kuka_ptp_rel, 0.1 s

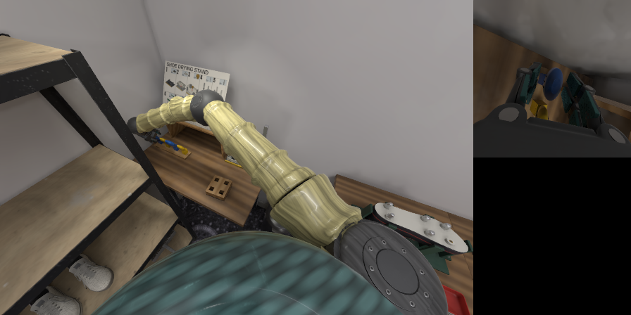R joints 95 -6 49 50 81 48 26, 1048 126 91, 60 -11 -80, 54 -68 50, 50. Torso joints 708. Base. Head -25 48. Camera 123 -33 754, 61 -28 -74, -41 -91 0

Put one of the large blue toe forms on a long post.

PTP_REL {A1 -0.10, A2 -0.06, A3 0.03, A4 -0.21, A5 0.06, A6 0.00, A7 -0.15}
